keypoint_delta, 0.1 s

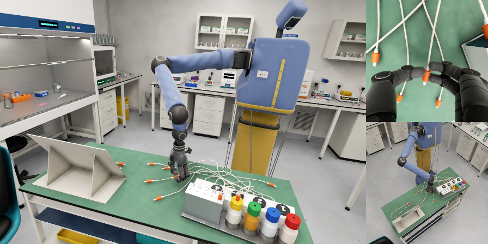R 13 677 854, 1 100 0, 58 -1 -82, 6, tips 0 -16 158, 15 12 160, -15 14 160. Base. Camera 718, 2 38 92, 100 -6 0

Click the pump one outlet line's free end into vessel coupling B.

R499483500507500491499499501t500515492i500487493m500487493 B500500500
